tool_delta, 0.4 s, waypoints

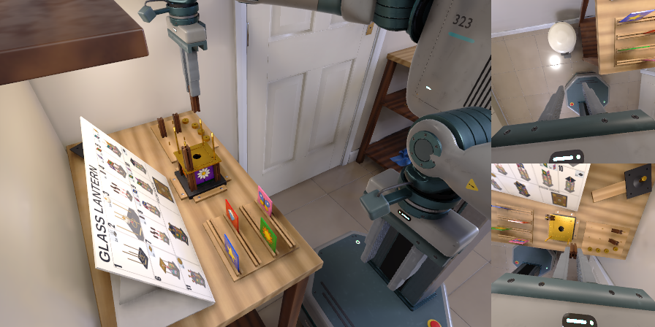R -140 359 706, -1 100 0, -51 -1 86, 17. L 224 452 251, 0 100 0, -50 1 86, 46. Base. Camera 630, 0 66 75, 100 1 0

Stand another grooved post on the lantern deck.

R498408505501499500493 L500500500 B500500500
